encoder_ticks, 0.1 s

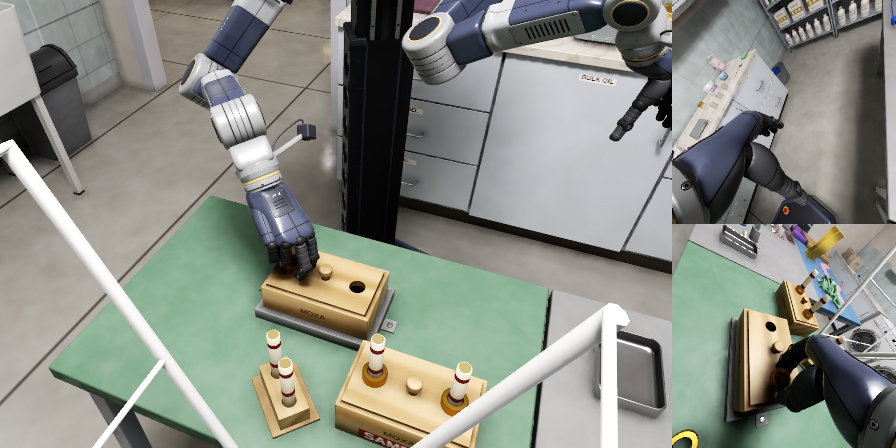R joints 70 40 -76 93 50 -66 -18, 505 -262 90, 0 0 -100, 88 47 0, 25, tips 14 25 124, 24 65 125, 6 66 125, -10 40 59, -21 40 54. L joints -43 66 65 97 -96 -93 51, 447 315 256, 4 -2 -100, 20 -98 3, 96, tips 15 12 123, 21 -106 124, 4 -106 125, -13 -107 122, -28 -104 102. Torso joints 656. Base. Camera 1086 -282 682, -74 11 -66, 14 99 1
2844,2503,1188,3105,2622,1296,1840,25,14,25,124,24,65,125,6,66,125,-10,40,59,-21,40,54,1554,2803,2789,3157,958,984,2631,96,15,12,123,21,-106,124,4,-106,125,-13,-107,122,-28,-104,102,656,0,0,2048

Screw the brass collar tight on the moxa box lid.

2825,2410,1192,3184,2325,1252,2187,11,17,45,119,22,55,123,5,56,121,-10,41,58,-21,41,52,1554,2803,2789,3157,958,985,2631,96,15,12,123,21,-106,124,4,-106,125,-13,-107,122,-28,-104,102,656,0,0,2048
